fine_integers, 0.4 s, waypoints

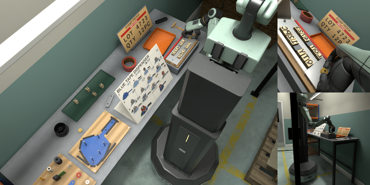R 490 355 939, 0 0 -100, -35 94 0, 5, tips 22 39 128, 24 73 129, 8 52 85, -13 49 75. Base. Camera -706 -65 2296, 40 30 -87, 57 -82 -2
49016,35456,93866,-5588,30899,2,507,2175,3851,12761,2411,7331,12872,828,5204,8495,-1338,4871,7532,0,0,0

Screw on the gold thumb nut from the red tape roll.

48934,35268,93926,5081,31019,-13,0,2357,4605,12508,2495,6862,12732,829,5205,8003,-1337,4975,7079,3,0,3
